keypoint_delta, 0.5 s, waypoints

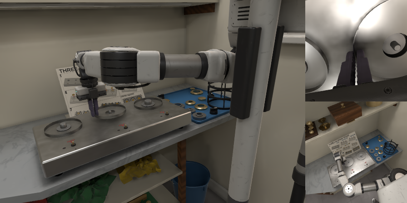R -262 339 808, 0 100 -1, 85 0 53, 5. Base. Camera 1269, -2 35 94, 100 6 0

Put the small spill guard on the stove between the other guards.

R498510498508501505499500500 B500500500
